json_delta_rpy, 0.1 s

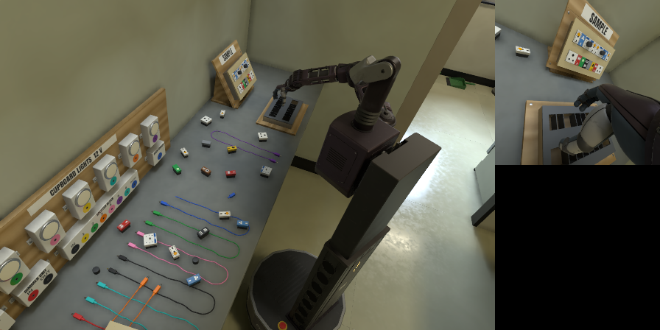R 632 -271 157, 0 0 -100, 99 -17 0, 56, tips 13 5 104, 20 73 105, 5 74 105, -8 34 56, -18 33 50. Base. Camera -292 787 1026, 51 -50 -70, -62 -78 10

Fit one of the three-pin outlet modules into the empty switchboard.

{"arm": {"position": {"x": -10.3, "y": 22.7, "z": -9.1}, "rotation": {"roll": -0.1, "pitch": 0.0, "yaw": -3.5}}}
